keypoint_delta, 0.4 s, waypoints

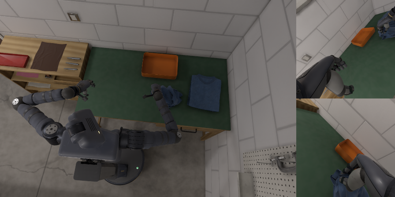R 51 1405 614, -1 99 12, -12 -12 99, 1, tips 17 28 123, 21 42 123, 5 46 125, -13 48 122, -27 49 109. L -412 1189 525, 4 100 8, -45 9 -89, 60, tips 15 -9 124, 21 -85 125, 4 -84 125, -13 -85 121, -28 -87 110. Base. Camera 2361, 0 93 36, 100 0 0

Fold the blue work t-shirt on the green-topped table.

R485442488496498520497497511t504541480i497482489m500488493r500499500l499499500 L500500500498501496502500504t500500500i500500500m500500500r500500500l500500500 B500500500
